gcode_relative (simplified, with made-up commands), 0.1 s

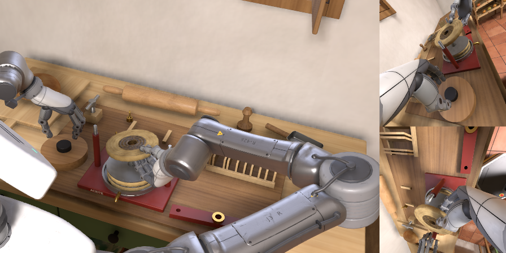R 538 -43 149, 51 85 -14, -2 -15 -99, 10, tips 16 38 134, 24 64 136, 7 64 135, -11 62 132. L 576 225 96, 0 0 -100, -49 87 0, 52, tips 13 -17 134, 25 -85 135, 6 -85 135, -11 -86 131. Base. Camera -257 -379 929, 75 21 -62, 33 -94 7

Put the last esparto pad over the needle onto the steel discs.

T1 G91 G1 X0.0 Y0.0 Z0.0 A0.0 B0.0 C0.0 S0.0
T2 G91 G1 X0.0 Y0.0 Z0.0 A0.0 B0.0 C0.0 S52.2
